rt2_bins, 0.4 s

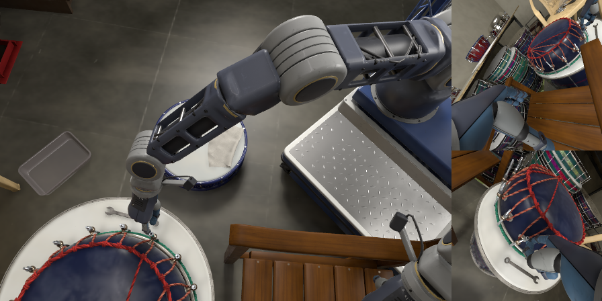R 808 -327 521, -23 -10 -97, 90 37 -25, 0, tips 27 65 79, 23 92 102, 5 34 54, -8 31 50. L 633 79 688, 0 0 -100, -100 0 0, 81, tips 13 10 103, 18 -89 104, 3 -89 105, -11 -90 102. Camera 823 -110 1306, -29 -26 -92, -76 65 5

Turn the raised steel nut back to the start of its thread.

0 129 130 129 128 128 128 255 128 128 128 128 128 128 128 128 128 128 128 128 128 128 128 128 128 128 0 128 128 128 128 128 128 128 128 128 128 128 128
